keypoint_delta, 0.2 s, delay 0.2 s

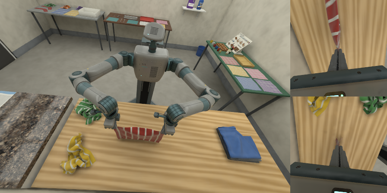R -130 699 293, 0 100 1, 6 -1 100, 3. L 198 699 271, 0 100 0, 6 -1 100, 2. Base. Camera 1752, 8 77 63, 99 -11 0

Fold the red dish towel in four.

R500498500500500505500500496 L500498499501500496501500505 B500500500
